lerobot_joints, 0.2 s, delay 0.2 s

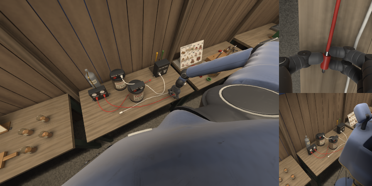R joints 64 78 -116 102 -41 -15 106, 443 -631 12, 0 -1 -100, 100 4 0, 8, tips 0 -15 156, 15 15 159, -15 16 159. Torso joints 930. Base. Head -26 58. Camera 117 -41 971, 47 -23 -85, -44 -90 0
{"j1.pos": 64.5, "j2.pos": 77.6, "j3.pos": -115.9, "j4.pos": 101.8, "j5.pos": -40.5, "j6.pos": -15.1, "j7.pos": 106.4, "grip.pos": 5, "thumb_x.pos": 0.0, "thumb_y.pos": -14.9, "thumb_z.pos": 155.9, "index_x.pos": 15.2, "index_y.pos": 15.5, "index_z.pos": 158.7, "middle_x.pos": -15.2, "middle_y.pos": 16.4, "middle_z.pos": 159.0, "t1.pos": 929.9, "forward.pos": 0.0, "left.pos": 0.0, "turn_left.pos": 0.0, "pan.pos": -26.0, "tilt.pos": 58.1}

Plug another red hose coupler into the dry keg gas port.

{"j1.pos": 71.3, "j2.pos": 79.2, "j3.pos": -115.7, "j4.pos": 111.4, "j5.pos": -49.0, "j6.pos": -18.5, "j7.pos": 99.7, "grip.pos": 0, "thumb_x.pos": 0.0, "thumb_y.pos": 3.9, "thumb_z.pos": 144.4, "index_x.pos": 15.2, "index_y.pos": -1.9, "index_z.pos": 149.2, "middle_x.pos": -15.2, "middle_y.pos": -2.2, "middle_z.pos": 149.1, "t1.pos": 929.8, "forward.pos": 0.1, "left.pos": 0.0, "turn_left.pos": 0.0, "pan.pos": -25.9, "tilt.pos": 58.0}
